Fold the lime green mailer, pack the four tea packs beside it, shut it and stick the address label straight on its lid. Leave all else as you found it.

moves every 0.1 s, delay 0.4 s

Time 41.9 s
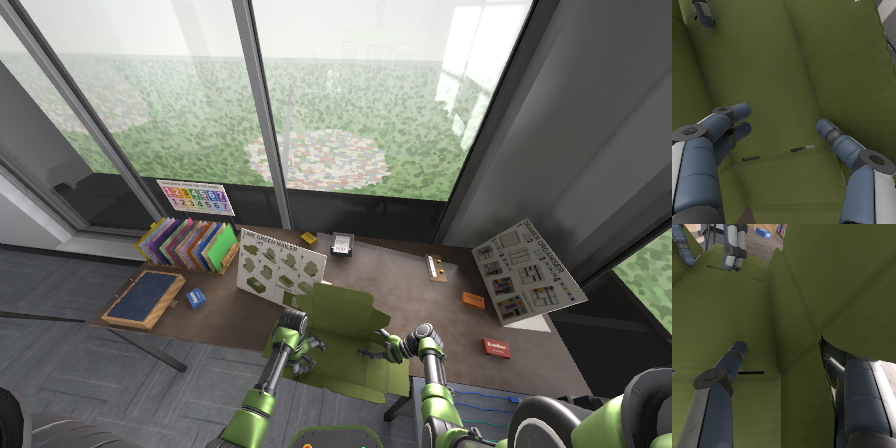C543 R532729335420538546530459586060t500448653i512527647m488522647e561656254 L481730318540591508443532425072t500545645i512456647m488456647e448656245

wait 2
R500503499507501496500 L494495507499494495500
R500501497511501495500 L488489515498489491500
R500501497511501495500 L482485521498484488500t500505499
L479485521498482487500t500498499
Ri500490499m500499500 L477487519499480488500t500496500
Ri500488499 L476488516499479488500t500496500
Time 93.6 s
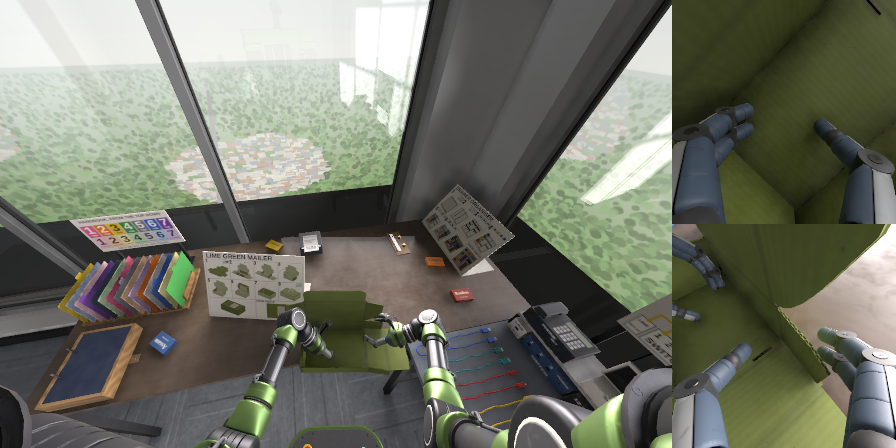C543 R539727344432559544555501583073t500454646i512544646m488544647e563655261 L490733332523594525565504424066t500542645i512459647m488459646e449656250

R498499494
R496499481498502501500
R493498469496505501500
R489497464495506502500 Lm500500502
R483497464494506503500
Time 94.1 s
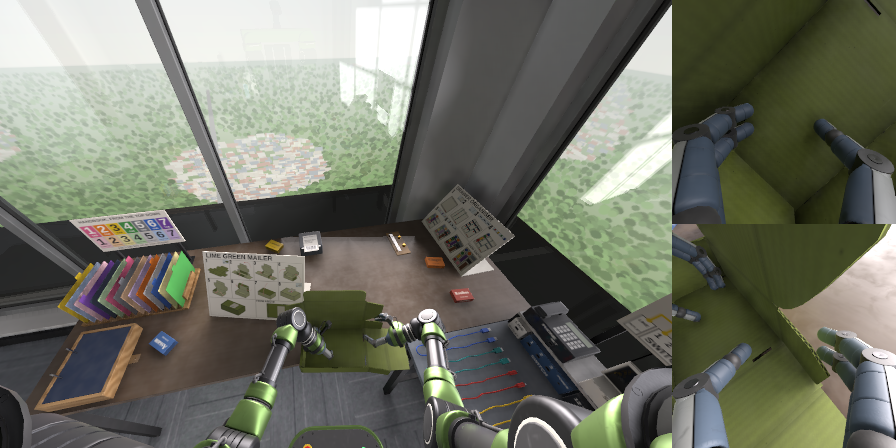C543 R539727344432559543555501584073t500454646i512544646m488544647e563655262 L490733331523594525565504424066t500542645i512459647m488459646e449656250

R477497466493505504500
R471497473493504505500m500498500
R465498482i500497500
R461499493498501503500 Lm500499501
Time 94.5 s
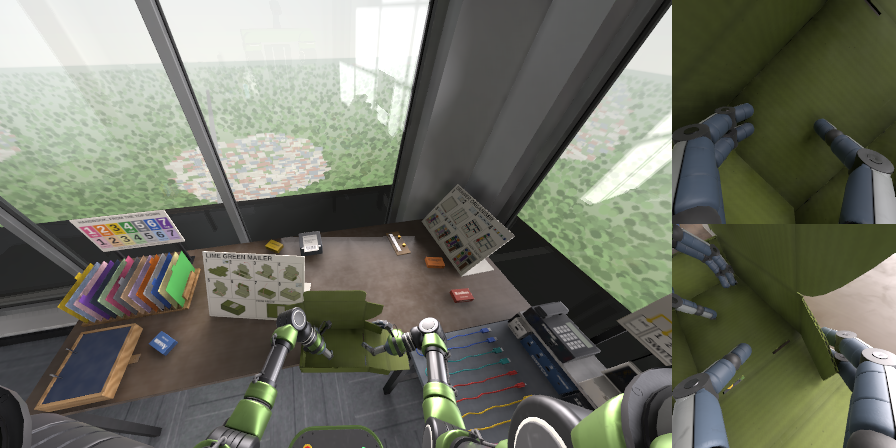C543 R536726334433560544559506580074t500454646i512545646m488546647e559656250 L490733332523594525565504424066t500542645i512459647m488459646e449656250

R461500503502499501500i500495500 Lt500499501
R463502512506496498500i500494501
R466503519509494496500
R473503520509494495500 Lt500500501
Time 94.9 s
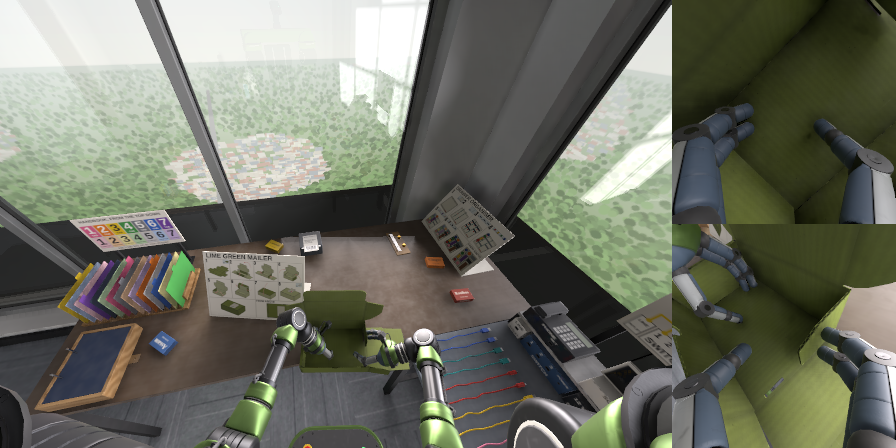C543 R526725327432560543562514578075t500454646i512548646m488545647e557656242 L490733332523594525565505424066t500542645i512459647m488459647e449656250

hold
hold
R498501503i500501500
R499500501500499500500
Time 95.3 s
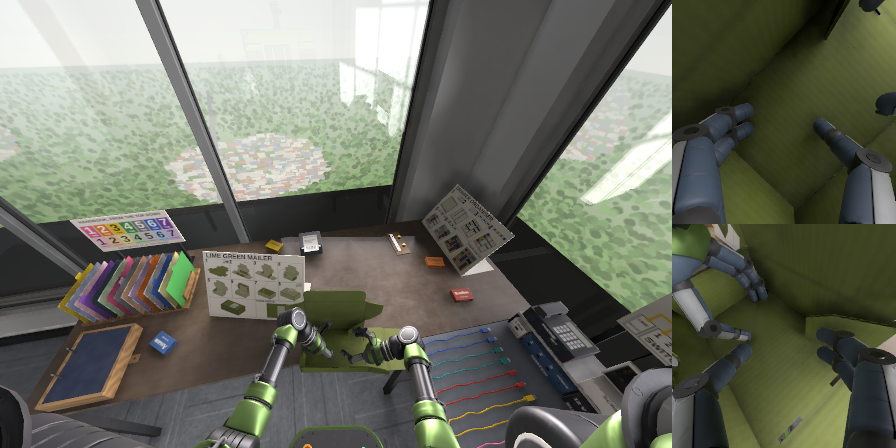C543 R514726332432559545558504582071t500454646i512542647m488544647e558656244 L490733332523594525565504424066t500542646i512459647m488459647e449656250

Ri500502499
Ri500503499
R502500499
R515500491500501497500i500504500
